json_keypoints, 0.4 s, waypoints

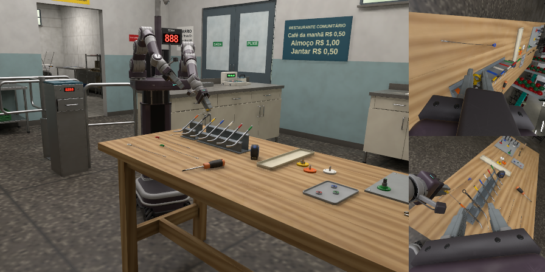R 665 -71 303, 63 47 -62, 77 -51 39, 50. L 677 114 155, 65 21 -73, 75 1 66, 19. Base. Camera 2566 -738 482, -89 39 -24, 40 92 2
{"right": {"points": [589.4, -127.8, 377.2, 637.5, -53.2, 289.1, 691.6, -88.7, 316.5]}, "left": {"points": [599.2, 88.5, 242.7, 691.4, 114.3, 167.7, 662.0, 113.9, 141.7]}, "base": [0.0, 0.0, 0.000]}

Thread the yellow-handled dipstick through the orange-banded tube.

{"right": {"points": [588.9, -127.6, 377.3, 637.0, -53.0, 289.3, 691.1, -88.5, 316.7]}, "left": {"points": [603.0, 45.4, 218.4, 696.6, 74.5, 148.4, 683.0, 76.6, 133.9]}, "base": [-0.1, 0.1, 0.000]}
